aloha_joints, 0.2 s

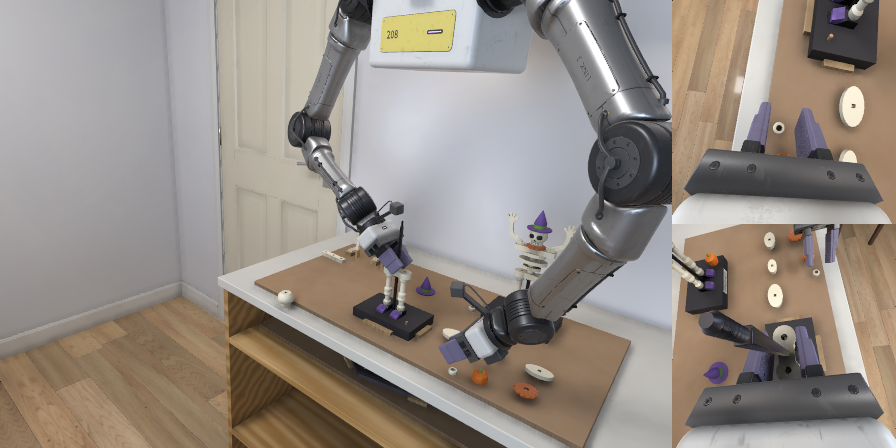R joints 8 31 -88 100 49 -26 130, 87 24 959, -20 75 -63, 96 26 1, 30. L joints 24 47 -121 82 -107 -25 -45, 121 235 867, 18 -68 -71, -97 -26 0, 33. Torso joints 765. Base. Camera 757 718 1366, -54 -78 -32, -83 56 5
[0.417, 0.813, -2.110, 1.439, -1.859, -0.441, -0.780, 0.35, 0.139, 0.537, -1.528, 1.747, 0.849, -0.450, 2.277, 0.31, 0.765, 0.000, 0.000, 0.000]

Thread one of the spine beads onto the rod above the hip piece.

[0.415, 0.795, -2.118, 1.410, -1.870, -0.453, -0.757, 0.35, 0.142, 0.561, -1.525, 1.773, 0.854, -0.455, 2.276, 0.31, 0.765, 0.000, 0.000, 0.000]
